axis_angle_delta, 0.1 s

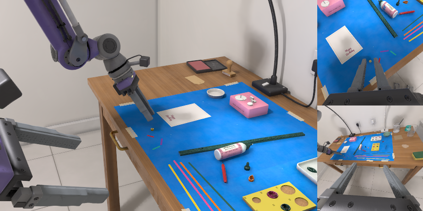R 442 -48 1052, 35 76 -54, 76 -57 -31, 80. L 292 515 806, 50 13 -86, 25 -97 0, 22. Camera 670 -362 1339, -33 82 -47, 93 37 0

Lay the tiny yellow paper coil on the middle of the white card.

right position: 0.0 0.0 0.0
left position: 0.2 0.1 -0.5; rotation: 0.39 0.12 -0.91 0.1
